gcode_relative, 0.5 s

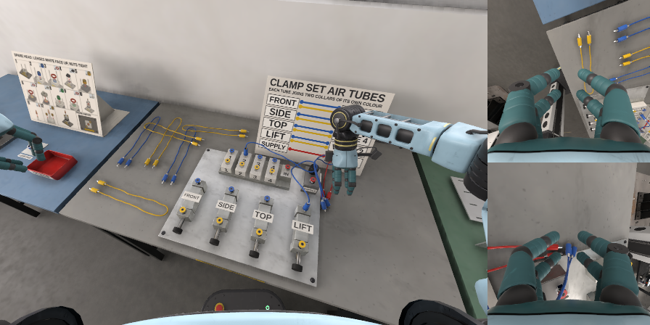R 436 -320 84, -50 -12 -86, -83 33 44, 25, tips 19 -20 131, 19 21 131, -19 20 131, -19 -21 131. L 441 547 234, -8 -12 -99, 83 -56 0, 25, tips 19 20 131, 19 -20 131, -19 -20 131, -19 20 131. Base. Head -1 52. Camera 129 0 611, 62 -1 -79, -1 -100 0

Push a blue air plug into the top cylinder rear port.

T1 G91 G1 X-10.1 Y20.9 Z-34.4 A0.0 B-0.4 C0.0 S15.6
T1 M100 (thumb) 0.0 2.0 0.7
T1 M100 (index) 0.0 -1.2 0.5
T1 M100 (middle) 0.0 -1.2 0.5
T1 M100 (ring) 0.0 1.1 0.5
